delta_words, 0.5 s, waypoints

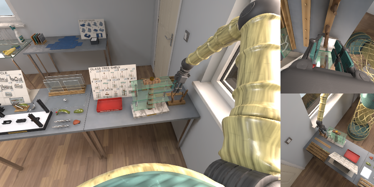R 286 708 765, -20 98 -7, 13 -4 -99, 40. Base. Head -23 45. Camera 893, 0 71 71, 100 0 0

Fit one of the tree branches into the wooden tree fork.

R down 62 E501500
